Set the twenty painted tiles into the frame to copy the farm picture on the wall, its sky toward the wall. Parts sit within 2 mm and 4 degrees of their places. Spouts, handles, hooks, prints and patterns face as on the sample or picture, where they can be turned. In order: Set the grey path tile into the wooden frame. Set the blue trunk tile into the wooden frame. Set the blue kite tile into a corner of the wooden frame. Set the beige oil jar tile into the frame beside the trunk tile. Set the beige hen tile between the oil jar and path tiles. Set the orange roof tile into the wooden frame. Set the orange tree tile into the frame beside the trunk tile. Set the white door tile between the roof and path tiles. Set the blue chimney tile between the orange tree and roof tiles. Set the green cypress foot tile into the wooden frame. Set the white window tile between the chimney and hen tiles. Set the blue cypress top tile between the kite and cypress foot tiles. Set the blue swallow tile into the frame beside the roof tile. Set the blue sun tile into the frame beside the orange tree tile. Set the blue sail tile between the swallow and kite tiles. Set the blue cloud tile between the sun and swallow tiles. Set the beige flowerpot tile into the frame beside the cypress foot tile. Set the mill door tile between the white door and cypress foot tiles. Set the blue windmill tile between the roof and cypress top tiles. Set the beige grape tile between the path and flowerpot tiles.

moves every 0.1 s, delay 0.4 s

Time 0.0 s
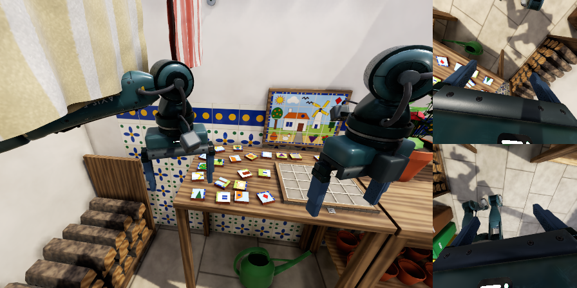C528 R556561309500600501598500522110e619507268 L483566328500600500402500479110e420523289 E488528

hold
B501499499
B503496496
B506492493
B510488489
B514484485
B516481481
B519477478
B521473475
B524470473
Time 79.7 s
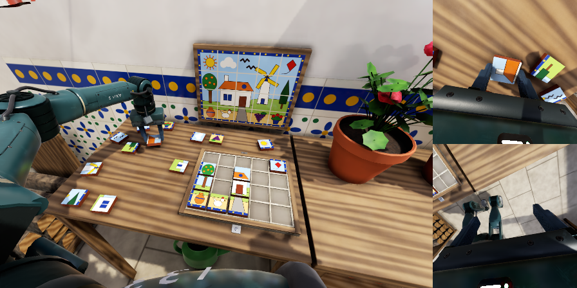C542 R593556265501600500593500463110e622502196 L441616389500600500401500484051e412547322 E522541

L554496469500472499500e510497506
L554499468500472499500e515502508
L554500469500472499500e520501510
L554503468500472500500
L553504469500472500500
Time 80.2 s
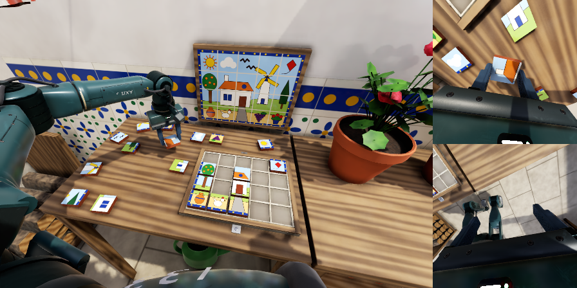C542 R593555265501600500593500463110e622501196 L463609376500600501415500447051e411542322 E522541

L553505469500472499500
L550506471500473499500
L543506475500477499500
L533505480500482499500
L521504487500488499500
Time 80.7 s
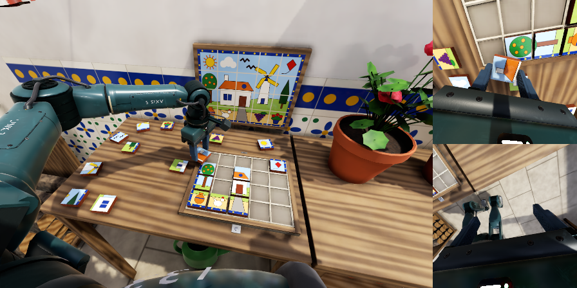C542 R593555265501600500593500463110e622502196 L491610360499600501450500413051e422543327 E522541

L511503494500494500500
hold
hold
hold
hold
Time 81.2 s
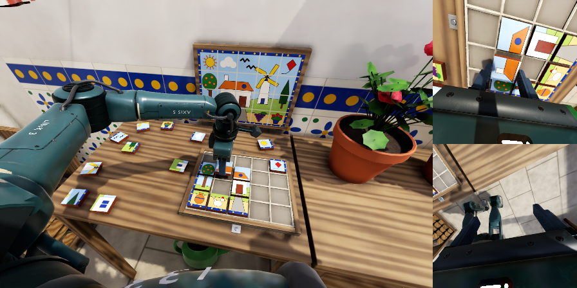C542 R593555265501600500593500463110e622502196 L508612349500600501481501402051e435546330 E522541

L499502499
L498505499
L497507499
L498508499
L499508499
L499507500
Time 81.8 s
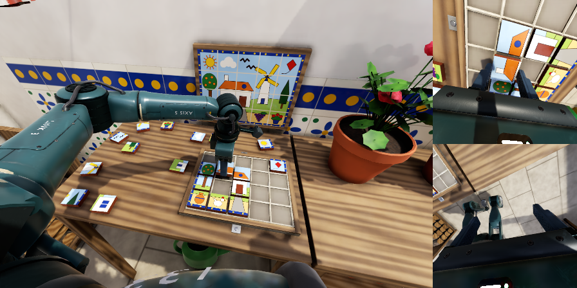C542 R593555265501600500593500463110e622502196 L508613349500600501481500402051e436546330 E522541

L499504500
L499503500499500500510
hold
L500501500500500500500
hold
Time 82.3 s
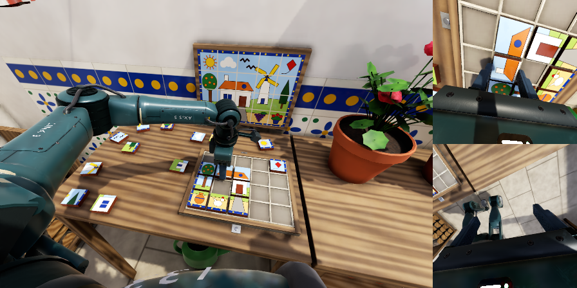C542 R593555265501600500593500463110e622502196 L508617349500600500481500402051e436548330 E522541

hold
L500499500
L499497501
L497495501
L494493502
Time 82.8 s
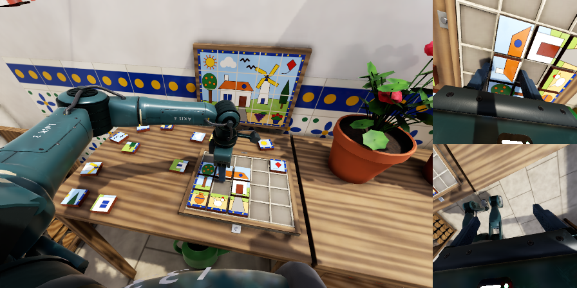C542 R593555265501600500593500463110e622502196 L508617349500600500481500402061e436549330 E522541

L483492506
L471491511
L457492516
L448494519500499500500e462490488
L442496521e461493485
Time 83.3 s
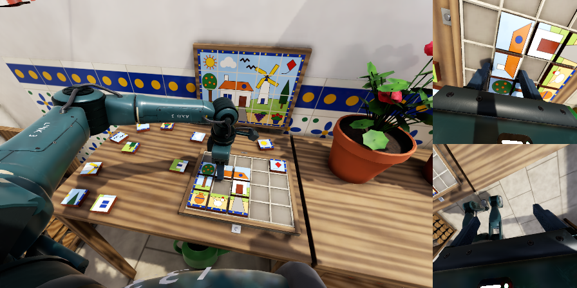C542 R593555265501600500593500463110e622502196 L506615349500600500481500402061e434548330 E522541

L441498522e463495483
L440500522
L440500522500499500500
L441501522
L441501522500499501500
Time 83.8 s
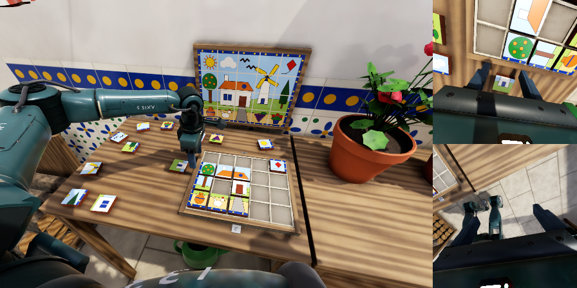C542 R593555265501600500593500463110e622502196 L481612359501600500482500402061e417544325 E522541

L440502522500499501500
L441503521
L441505521500499500500
L444506520
L453506518
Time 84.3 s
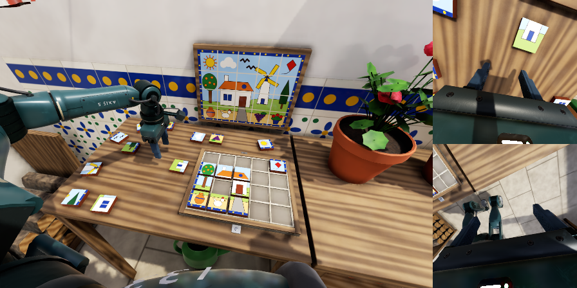C542 R593556265501600500593500463110e622502196 L450612370500600500483500401061e402543315 E522541

L463505514
L478503509
L489502504
L496502502
hold
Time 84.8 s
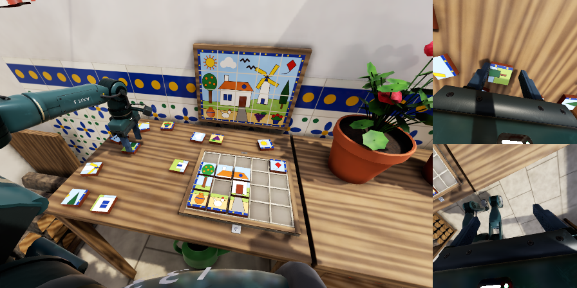C542 R593556265501600500593500463110e623502196 L423615380501600500484500401061e397544311 E522541

hold
hold
L501503499500499501500
L501506499
L501509500
L500510500
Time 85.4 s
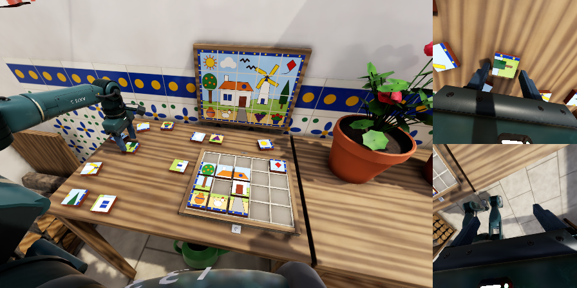C542 R593556265501600500593500463110e622502196 L418616382501600500484500401061e398545311 E522541

L501510500
L500508500
L500504500
hold
hold
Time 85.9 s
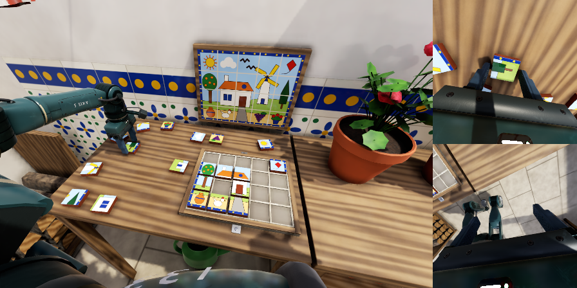C542 R593556265501600500593500463110e622502196 L418620382500600500485500401061e398546312 E522541

L500500500500500500483
L500501500
hold
hold
hold
L500501500500500500492
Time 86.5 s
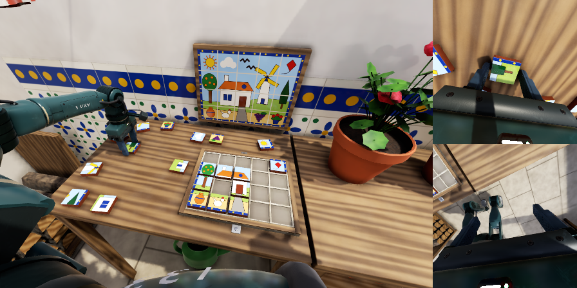C542 R593556265501600500593500463110e622502196 L418621382500600500485500401058e399547312 E522541

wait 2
L500497500
L501493500
L503487500e498492499
L507483497
L517480493
L530479487
L544481482
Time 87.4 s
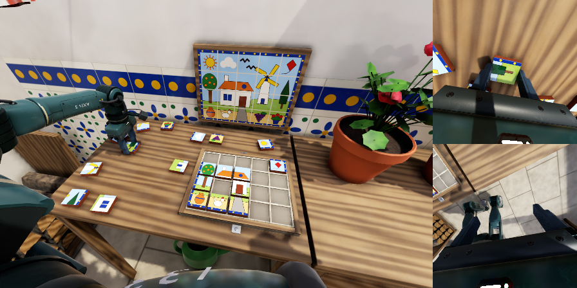C542 R593556265501600500593500463110e622502196 L418620382500600500485500401051e398546312 E522541

L554485478500501500500
L560491476
L561496474
L562499474e518499515
L561500474e522500517
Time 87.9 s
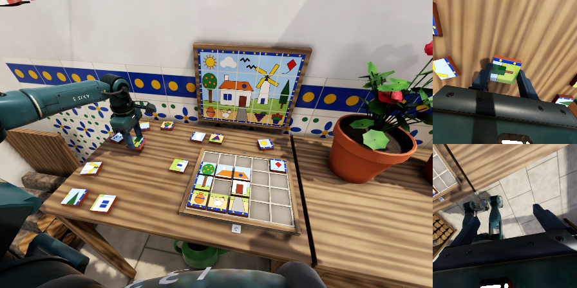C542 R593555265501600500593500463110e622502196 L430610377499600500485500401051e397542311 E522541

L561500474e525499518
L561500474500501499500
L562500475
L562500474
L562500474
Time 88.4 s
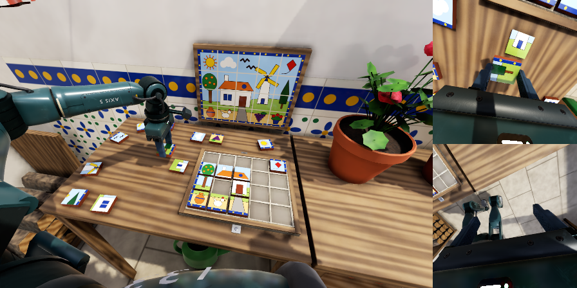C542 R593555265501600500593499463110e622502196 L462608364499600500484500401051e404542317 E522541

L561500475500501500500
L561501475
L561501474
L562502474e556501507
L561504474
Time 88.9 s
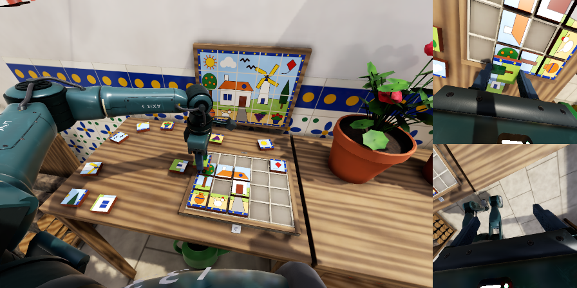C542 R593555265501600500593499463110e622502196 L493608350500600500483500401051e422543327 E522541

L560506475
L557507476500501499500
L549507479
L538506484
L524505490
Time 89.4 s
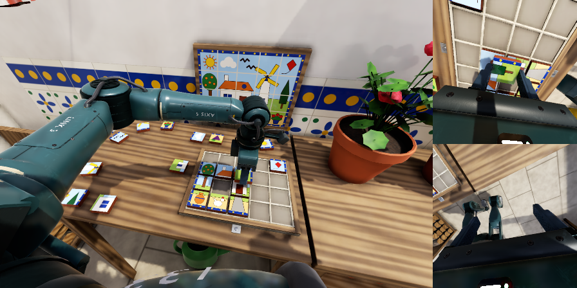C542 R593555265501600500593499463110e622502196 L525609337499600500482500402051e451545332 E522541

L512503495
L504502499
hold
hold
hold
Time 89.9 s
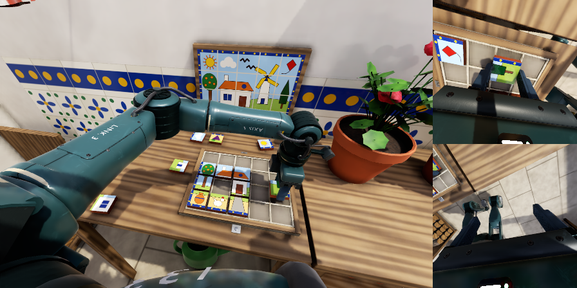C542 R593555265501600500593499463110e622502196 L548613327500600500482500402051e473548328 E522541

L500502499
L500505499500501500500
L500508499
L500508499
L500508499
L500506500
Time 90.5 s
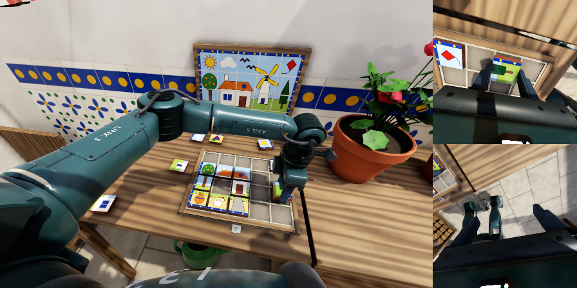C542 R593555265501600500593500463110e622502196 L549613326500600500482500402051e474549327 E522541

L500504500
L500503500501500500510
hold
hold
hold
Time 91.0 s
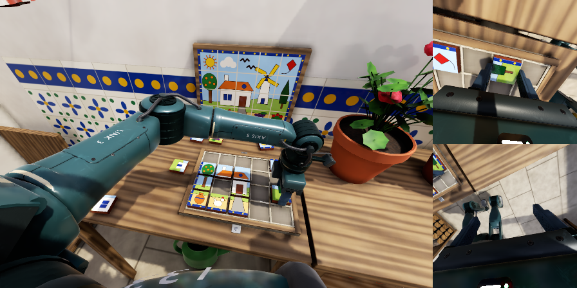C542 R593555265501600500593500463110e622502196 L549617326500600500481500402051e474551327 E522541

hold
L500498500
L499496500
L497493500
L493491500
L481490499
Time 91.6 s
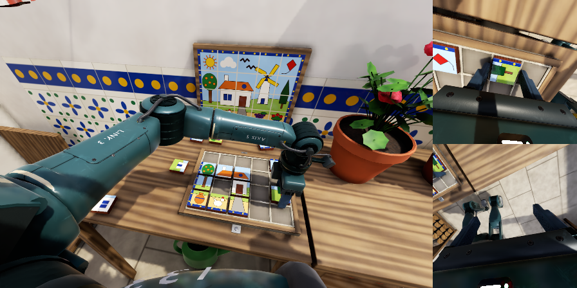C542 R593555265501600500593500463110e622502196 L549618326500600501481501402061e475551327 E522541

L467489499
L451490499499499500500
L441492498
L435496497500499500500
L433498497500499501500
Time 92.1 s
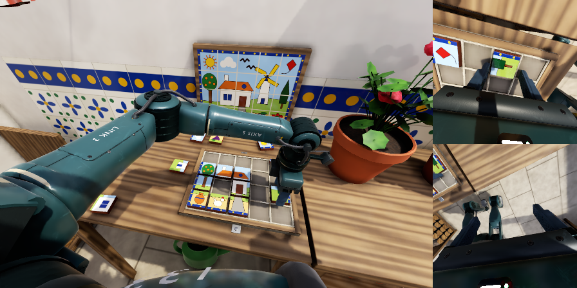C542 R593555265501600500593500463110e622502196 L545614326500600501481501402061e470549328 E522541

L432500498500498501500
L432500498
L432501497
L432500498499499501500e435492472
L432500498e436490465
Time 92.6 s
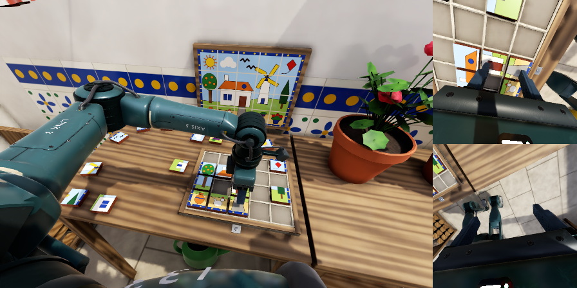C542 R593555265501600500593500463110e622502196 L515611325500600501482501402061e441546331 E522541

L432500498500498500500
L432501497
L432501497500499501500
L432502497499499501500
L432504498
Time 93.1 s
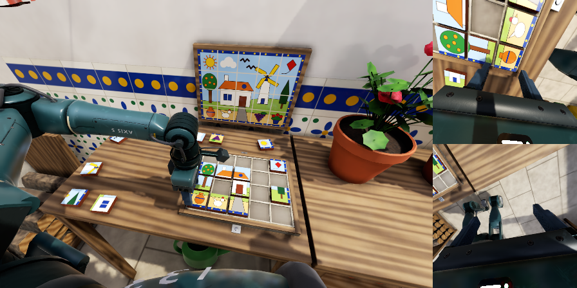C542 R593555265501600500593500463110e622502196 L481611324500600500485500401061e406543318 E522541

L433505498500498501500
L436506498
L446506498
L457506498e491496466
L474504499e496500481
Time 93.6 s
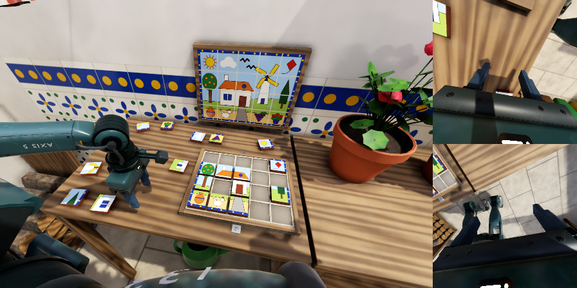C542 R593555265501600500593500463110e622502196 L446612323501600500487500401061e380540289 E522541

L487502500500499500500
L495501500
hold
hold
hold
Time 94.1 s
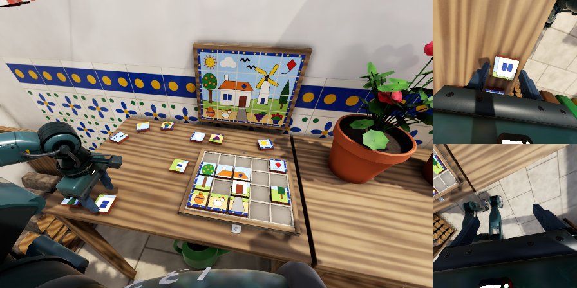C542 R593555265501600500593500463110e622502196 L421615322500600501488501401061e373538267 E522541

L501503500
L501506499
L501509499499499500500
L500510500
L500510500
L500508500
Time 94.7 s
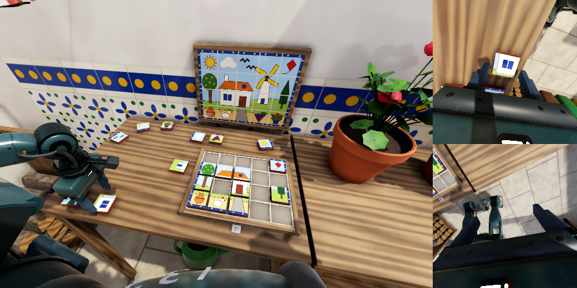C542 R593556265501600500593500463110e622502196 L419615322500600501489501401061e373538266 E522541

L500505500
hold
L500500500
L500500500500500500483
hold
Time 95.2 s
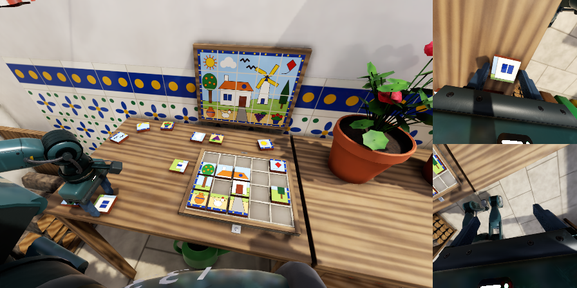C542 R593556265501600500593500463110e622502196 L420620321500600500490500401061e373538269 E522541

hold
hold
hold
L500500500500500500491
hold
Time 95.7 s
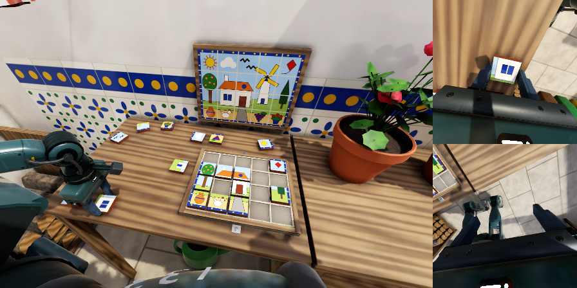C542 R593556265501600500593500463110e622502196 L419621321500600500490500401052e373538269 E522541

hold
L500497500
L501493500
L503488501500499500500
L507485501500497500500
L519482503500491500500
L533481505500484500500
L548483508500476500500
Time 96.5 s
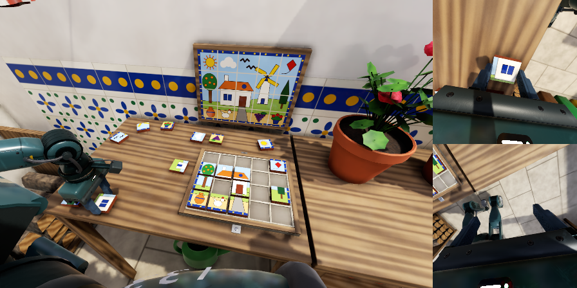C542 R593555265501600500593500463110e622502196 L420619321500600500490500401051e373537268 E522541

L559486509500471500500
L565491510500468500500
L567496511501467500500
L566499511501467500500e542504562
L567501510500467499500e548503557
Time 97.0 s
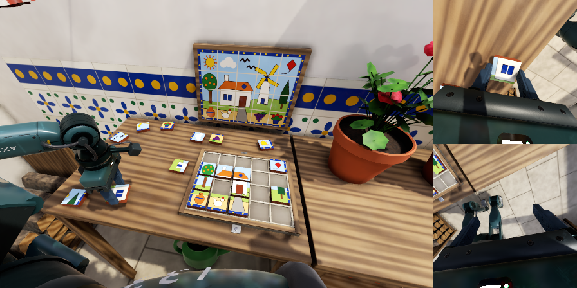C542 R593555265501600500593499463110e622502196 L435610324500600500517500401051e376539277 E522541

L567502511500466499500e555503552
L567504510501466499500e558506545
L566505510501467499500e561506538
L563506510501469499500
L553505509500473500500
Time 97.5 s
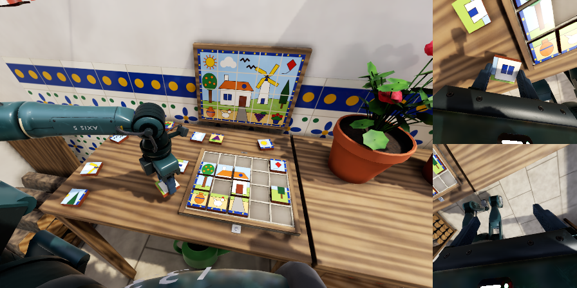C542 R593555265501600500593499463110e622502196 L470608329499600499568500427051e395541309 E522541

L542505506500479500500
L526504504500487499500
L513503502501493499500
hold
hold
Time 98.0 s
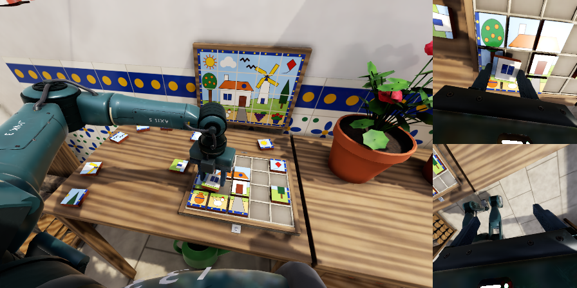C542 R593555265501600500593500463110e622502196 L501611334499600499596501472051e425544327 E522541

hold
hold
L499502500
L499504500
L498506500
L498507500
